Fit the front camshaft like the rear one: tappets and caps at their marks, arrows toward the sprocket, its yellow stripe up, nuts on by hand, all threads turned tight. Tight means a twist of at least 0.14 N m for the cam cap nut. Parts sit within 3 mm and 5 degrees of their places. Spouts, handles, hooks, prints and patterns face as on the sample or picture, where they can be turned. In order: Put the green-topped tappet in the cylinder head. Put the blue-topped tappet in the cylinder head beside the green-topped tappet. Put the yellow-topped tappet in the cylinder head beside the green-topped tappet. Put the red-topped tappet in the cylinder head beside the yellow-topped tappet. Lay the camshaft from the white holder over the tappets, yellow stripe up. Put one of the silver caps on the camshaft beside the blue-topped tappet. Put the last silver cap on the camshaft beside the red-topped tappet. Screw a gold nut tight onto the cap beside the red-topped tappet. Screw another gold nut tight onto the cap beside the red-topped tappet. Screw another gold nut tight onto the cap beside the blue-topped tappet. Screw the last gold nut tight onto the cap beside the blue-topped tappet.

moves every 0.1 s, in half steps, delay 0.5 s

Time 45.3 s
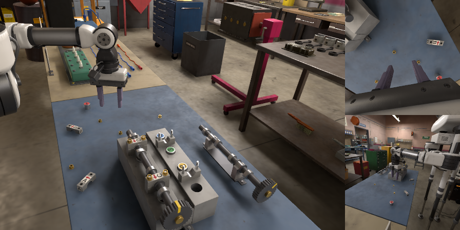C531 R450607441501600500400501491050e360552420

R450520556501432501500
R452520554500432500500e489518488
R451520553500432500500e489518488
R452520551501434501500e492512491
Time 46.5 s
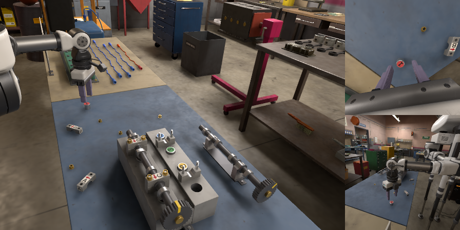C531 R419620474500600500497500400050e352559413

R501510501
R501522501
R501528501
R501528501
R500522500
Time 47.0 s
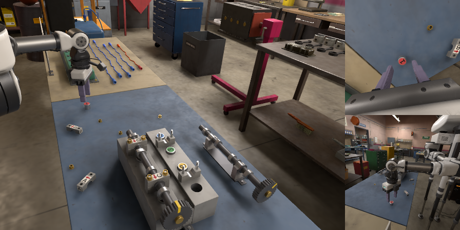C531 R419620475500600500501500400050e352559413

R500516500
R500508500
hold
hold
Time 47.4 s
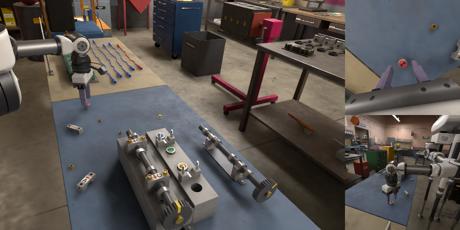C531 R419625475500600500501500400050e353561413

R501500499500498500460
R500500500500498500460
R500500500500500500460
R500500500500500500460
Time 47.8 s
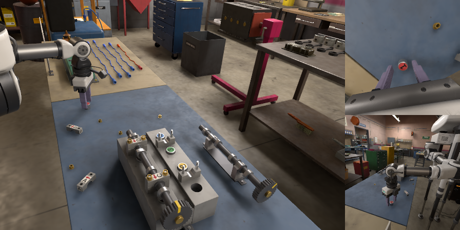C531 R419627475500600500501500400050e353562413

R500500500500500500470
hold
R500498500
R501480499500502500500
R506462495500506500500
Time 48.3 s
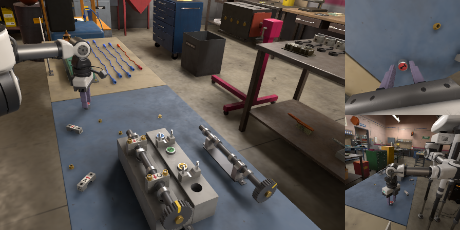C531 R419627475500600500502500400026e353562413

R521456476500528500500
R538460455500552500500
R548466443500564500500
R551470440500568500500
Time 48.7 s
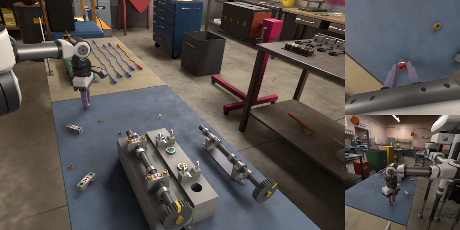C531 R419626475500600500501500400025e353562413

R553472439499568499500
R553472439499568499500
R553472439500568500500e516492515
R553472439499568501500
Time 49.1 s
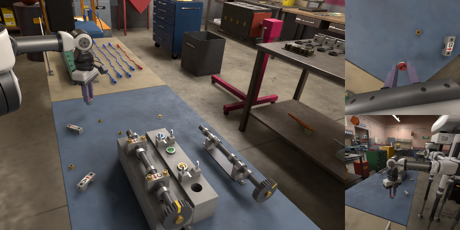C531 R426617467500600500469500405025e352557413

R551474440497570500500
R551472440499570499500
R553472439500568500500
R551472440500568500500
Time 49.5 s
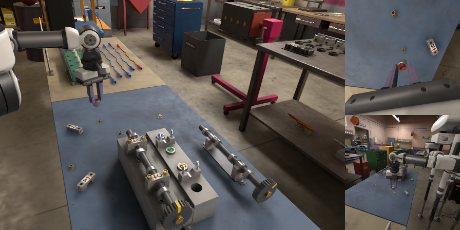C531 R437611453500600501426501433025e354553415

R551472440499568499500
R551472440499568499500
R553472439500568500500e551492532
R554472440499568501500e559492536
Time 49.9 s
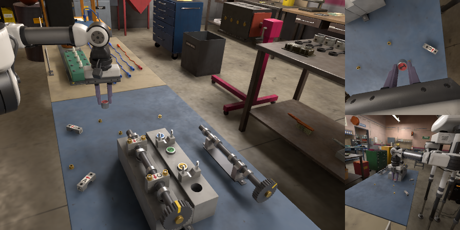C531 R449605440500600500402500480025e360550421

R554472440499568501500e563490534
R551474440499570499500e562490530
R551478440499570499500e567494529
R554478440500568500500e578492529
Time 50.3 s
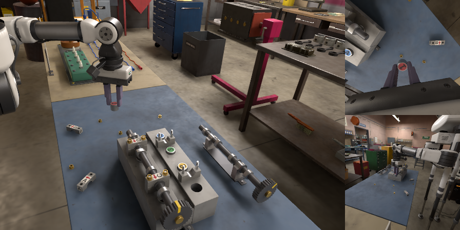C531 R460599426500600501405500531025e369547427

R553486439500568500500
R551488440500568500500
R551490440497568500500
R554494440497568500500
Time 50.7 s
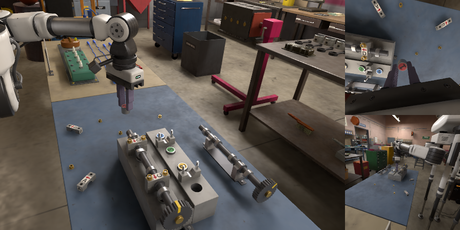C531 R471593413500600500434500575025e383545434

R554498440500568500500
R551500440500568500500
R551502440499568499500
R554502440499568499500
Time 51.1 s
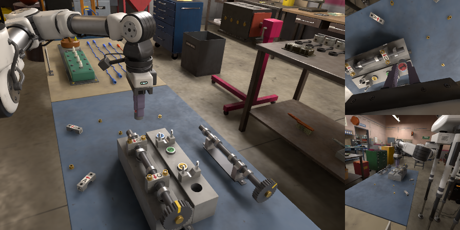C531 R483590400500600500480500598025e402544439

R554502440500568500500
R551502440500570500500e593512483
R551502440499570499500e585512480
R553502439499568499500e585506475
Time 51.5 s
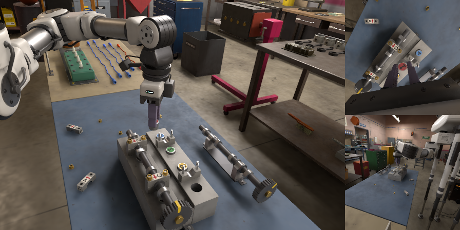C531 R494590387500600500531500595025e422544440

R553500439500568500500
R551504440500568500500
R547524447500562500500
R539542457499550499500
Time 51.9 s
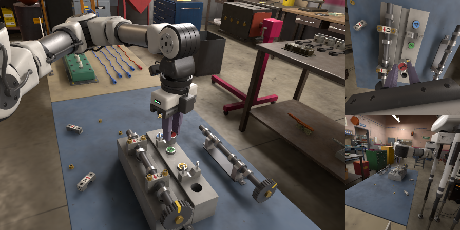C531 R506591373500600500575500566025e442545437

R523546474499530499500
R506540492
R500522500
hold
